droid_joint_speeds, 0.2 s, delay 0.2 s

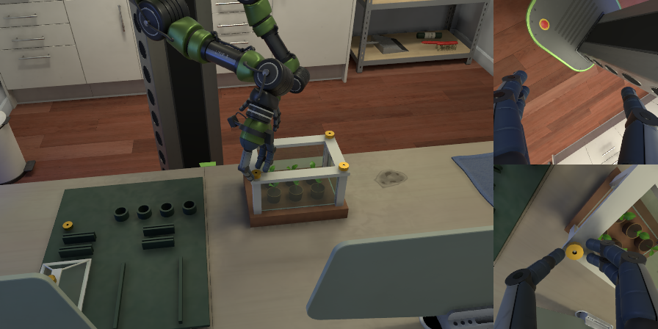R joints -21 20 65 -39 -86 -87, 568 -104 931, -2 1 -100, -36 93 1, 29, tips 0 -24 146, 12 22 147, -12 22 147. L joints 34 -10 45 0 -95 0, 78 218 704, -28 -20 -94, -77 -53 34, 126, tips 0 75 145, 12 -74 147, -12 -74 147. Torso joints 825. Base. Camera 1292 -554 1640, -67 39 -63, 52 85 -3

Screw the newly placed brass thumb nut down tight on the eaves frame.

[0.22, -0.29, 0.38, 1.05, 1.00, -2.22, 0.77, 0.000, 0.000, 0.000, 0.000, 0.000, 0.000, 0.000, 0.000, 0.000, 0.00, 0.00, 0.00, 0.00, 0.00, 0.00, 0.00, 0.000, 0.000, 0.000, 0.000, 0.000, 0.000, 0.000, 0.000, 0.000, 0.000, 0.000, 0.000, 0.00]
